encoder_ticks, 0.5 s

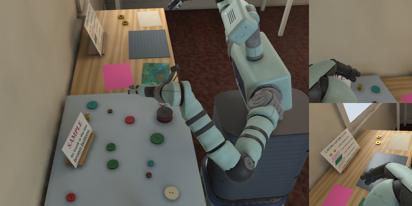R joints -29 102 104 130 -132 126 -77, 402 -344 327, 74 41 -54, 24 -90 -36, 81, tips 13 -10 103, 18 89 104, 3 90 105. L joints 71 77 -14 110 115 -73 93, 561 177 277, 3 -82 -57, -100 -4 1, 81, tips 13 10 103, 18 -89 104, 3 -89 105. Torso joints 118. Base. Camera 578 1052 994, -4 -74 -67, -100 7 -1
1713,3203,3228,3523,550,3478,1172,81,13,-10,103,18,89,104,3,90,105,2861,2927,1884,3297,3359,1221,3111,81,13,10,103,18,-89,104,3,-89,105,118,0,0,2048

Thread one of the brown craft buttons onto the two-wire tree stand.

1713,3202,3228,3523,550,3478,1172,81,13,-10,103,18,89,104,3,90,105,3032,2831,1634,3183,3240,1287,3165,81,13,10,103,18,-89,104,3,-89,105,118,0,0,2048
